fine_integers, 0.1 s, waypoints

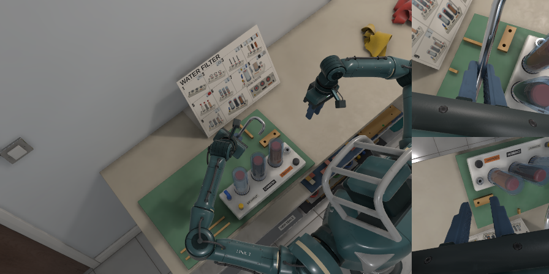R 402 -149 1144, 0 27 -96, -1 96 27, 28. L 545 77 1050, 34 -55 -76, -94 -21 -26, 11. Base. Camera -45 462 2393, 44 -20 -88, -62 -78 -13
40223,-14895,114359,-101,31106,4279,2827,54483,7718,105049,20862,-18283,9691,1060,0,0,0

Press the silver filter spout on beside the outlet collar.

41270,-9622,116441,-187,30906,5420,2827,49813,9155,107996,19945,-16946,10732,0,17,-14,0
